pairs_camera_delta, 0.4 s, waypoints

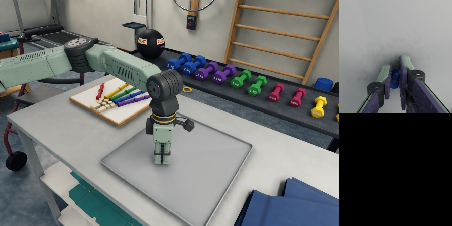R -22 136 674, -4 83 56, 0 56 -83, 9. Base. Camera 511, 5 -83 -55

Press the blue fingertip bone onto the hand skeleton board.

position x=+2 y=-34 z=-22 grip=-9 | base forward=+0 left=+0 turn_left=+0.0
